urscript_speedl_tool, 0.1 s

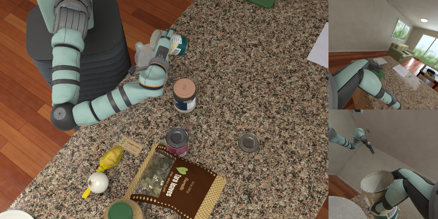R -57 994 788, 9 65 75, 37 -72 58, 65, tips 12 -1 105, 17 77 105, 3 77 105. L -80 797 1175, 43 46 -77, -84 -10 -53, 81, tips 13 10 103, 18 -89 104, 3 -89 105. Camera 1205, -5 88 47, 100 6 0

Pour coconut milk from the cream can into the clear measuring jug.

speedl(in_tool([0.000, 0.000, 0.000, 0.00, 0.00, 0.00]), a=5) # right
rq_move(94) # right
set_thumb([0.000, 0.000, 0.000]) # right
set_index([0.000, 0.000, 0.000]) # right
set_middle([0.000, 0.000, 0.000]) # right
speedl(in_tool([0.000, 0.000, 0.000, 0.00, 0.00, 0.00]), a=5) # left
rq_move(0) # left
set_thumb([0.000, 0.000, 0.000]) # left
set_index([0.000, 0.000, 0.000]) # left
set_middle([0.000, 0.000, 0.000]) # left
